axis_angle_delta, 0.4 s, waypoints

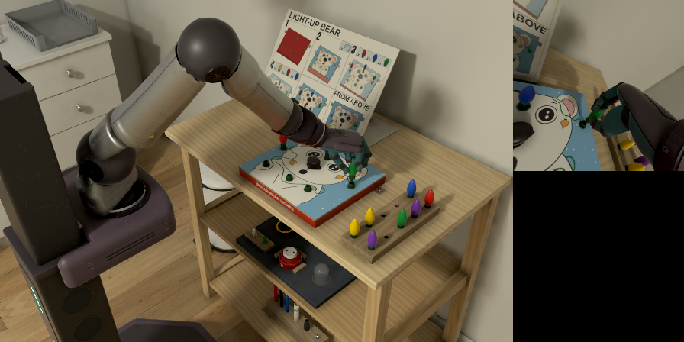R 567 -198 91, 23 -13 -96, 83 -48 26, 12, tips 14 32 124, 24 59 126, 6 60 125, -10 42 56, -22 41 51. Base. Camera -244 -885 876, 48 64 -60, 77 -63 -5

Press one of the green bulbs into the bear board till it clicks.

position: 0.0 0.0 -1.1; rotation: 0.14 -0.99 0.03 0.4; gripper: 0.0; thumb: 0.3 1.8 -0.6; index: -0.2 -1.1 -0.4; middle: 0.0 -0.6 -0.2; ring: 0.0 0.0 0.0; little: 0.1 -0.1 0.1
base: 0.0 0.0 0.0
